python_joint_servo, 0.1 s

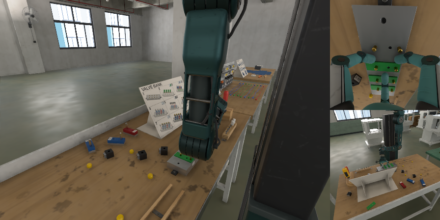R joints 87 -7 110 35 -81 130, 167 -272 32, 6 9 -99, -83 55 -1, 49, tips 0 -33 138, 28 16 137, -29 17 137. Torso joints 798. Base. Camera -35 396 493, 46 -81 -38, -87 -49 1
arm.servo_j([1.519, -0.130, 1.913, 0.615, -1.420, 2.264])
arm.gripper.move(0.049)
arm.move_thumb(0.000, -0.033, 0.138)
arm.move_index(0.028, 0.016, 0.137)
arm.move_middle(-0.029, 0.017, 0.137)
torso.move(0.798)
base.move(0.000, 0.000, 0.000)

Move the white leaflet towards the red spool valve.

arm.servo_j([1.522, -0.132, 1.945, 0.615, -1.449, 2.282])
arm.gripper.move(0.052)
arm.move_index(0.032, 0.018, 0.139)
arm.move_middle(-0.029, 0.016, 0.138)
